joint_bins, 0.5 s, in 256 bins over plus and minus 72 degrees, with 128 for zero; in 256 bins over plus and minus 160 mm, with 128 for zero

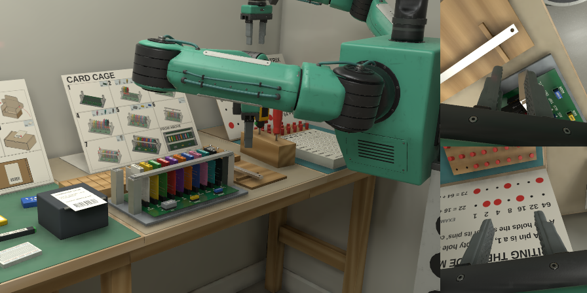R joints 122 41 -112 68 -68 100 -143, 684 -363 347, 0 0 -100, 21 98 0, 50. L joints 98 31 -97 124 -86 83 -52, 426 68 127, -1 -1 -100, -57 82 0, 28. Torso joints 567. Base. Camera -333 1298 549, 54 -79 -29, -82 -58 3

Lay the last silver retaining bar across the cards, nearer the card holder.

128 128 128 128 128 128 128 117 118 119 122 125 114 124 67 65 128 128 128 128
